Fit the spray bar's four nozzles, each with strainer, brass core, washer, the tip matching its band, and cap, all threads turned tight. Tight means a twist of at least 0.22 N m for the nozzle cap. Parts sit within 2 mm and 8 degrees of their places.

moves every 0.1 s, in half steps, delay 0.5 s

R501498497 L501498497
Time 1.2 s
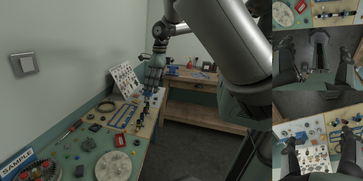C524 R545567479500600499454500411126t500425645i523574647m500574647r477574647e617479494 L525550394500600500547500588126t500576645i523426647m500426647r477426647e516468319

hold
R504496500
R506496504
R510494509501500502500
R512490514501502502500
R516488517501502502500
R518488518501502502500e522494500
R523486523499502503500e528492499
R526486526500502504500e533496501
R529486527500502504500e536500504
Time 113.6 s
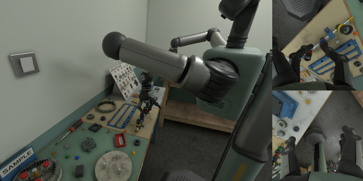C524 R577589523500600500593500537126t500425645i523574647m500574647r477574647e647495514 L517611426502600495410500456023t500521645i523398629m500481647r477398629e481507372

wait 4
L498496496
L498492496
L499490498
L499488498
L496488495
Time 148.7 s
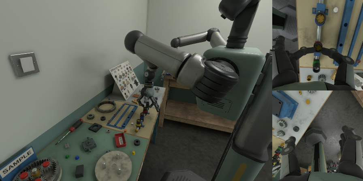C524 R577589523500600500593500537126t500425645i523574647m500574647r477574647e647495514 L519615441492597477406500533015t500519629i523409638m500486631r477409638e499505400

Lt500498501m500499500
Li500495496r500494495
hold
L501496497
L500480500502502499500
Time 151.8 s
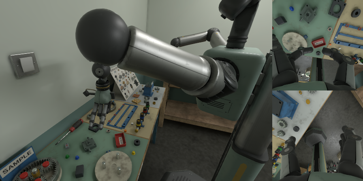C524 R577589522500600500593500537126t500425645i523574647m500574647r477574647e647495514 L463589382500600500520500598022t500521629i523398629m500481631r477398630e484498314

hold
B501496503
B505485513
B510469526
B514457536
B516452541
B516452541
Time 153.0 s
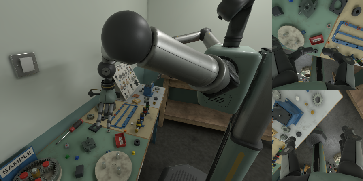C524 R568589535500600500589500546126t500425645i523574647m500574647r477574647e639495534 L469589384500600499510501600022t500521629i523398629m500481631r477398630e497498319

hold
hold
hold
hold
hold
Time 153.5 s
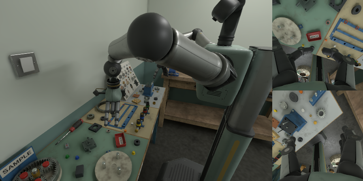C524 R561589544500600500585500553126t500425645i523574647m500574647r477574647e631495547 L474589386500600500502500600022t500521629i523398629m500481631r477398630e506498322

hold
hold
hold
Ri500505498r500505498
Ri500514493r500514493
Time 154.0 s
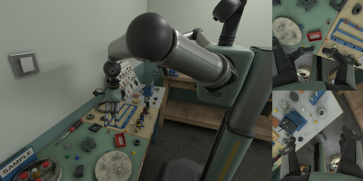C524 R561589544500600500585500553126t500425645i523574647m500574647r477574647e631495547 L473589386500600499503501600022t500521629i523398629m500481631r477398630e506498322

Ri500523487r500523487
hold
Ri500513491r500513491
Ri500510492r500510492
hold
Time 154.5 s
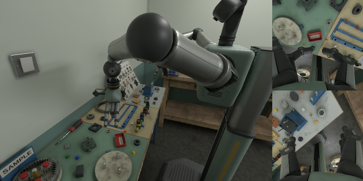C524 R561589543500600500585500553126t500425645i523574646m500574647r477574646e632495547 L474589385500600500502500600022t500521629i523398629m500481631r477398630e506498322

hold
R499500503t500502500m500499500
R494502507t500505500m500495500
R488506512t500508500m500492500
R483508518t500510500m500490500
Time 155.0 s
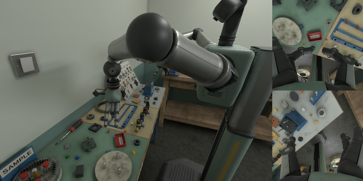C524 R561589543500600500585500553126t500424645i523598633m500574647r477598633e632495547 L474589385500600500502500600022t500521629i523398629m500481631r477398630e506498322

R481508521t500511500m500489500
R476510525t500509500m500489500
R471514529t500507499m500489499e465518504
R468514533500498500500t500506499m500489499e460520503
R467516535t500506500m500489500
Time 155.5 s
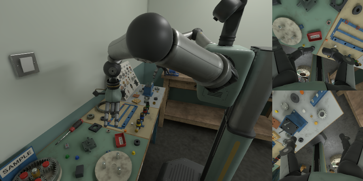C524 R559590545500600500585500553122t500429645i523602629m500569647r477602629e630495547 L474589385500600500502500600022t500521629i523398629m500481631r477398630e506498322

R464514534t500507500m500489497
R464516534t500508500m500489492
R464514534t500509500m500488488e456526499
R465516536t500509499m500489487
R467518535t500509496m500490491
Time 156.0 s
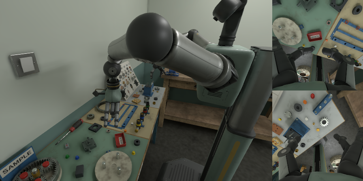C524 R552594553501600499585500553093t500441645i523602629m500552646r477602629e622498547 L474589385500600500502500600022t500521629i523398629m500481631r477398630e506498322

R466516533501498502500t500509492m500490495
R466518533t500509490m500491499
R466522533t500509487m500494499
R468524533t500510490m500496500e447536487
R469526530t500509494e448538485
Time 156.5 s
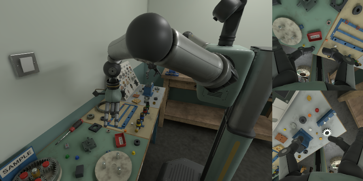C524 R542598563501600499585500553066t500451645i523602629m500534635r477602629e610503547 L474589385500600500502500600022t500521629i523398629m500481631r477398630e506498322

R473530529t500508497e444538480
R474532526503498501500t500507500e446546479
R475534523t500506500e447552476
R481538521t500505500i500499501m500497499r500499501
R485538515t500501500i500501500m500499500r500501500
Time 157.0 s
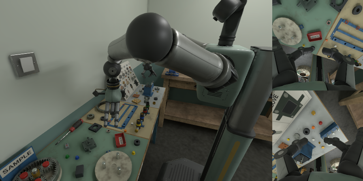C524 R532604572500600499584500554040t500466632i523602629m500523631r477602629e597508543 L473589385500600500502500600022t500521629i523398629m500481631r477398630e506498322

R491536510t500499500
R495534509500500500500t500501500m500501500
R498528505t500501500
R498524501
R502518499
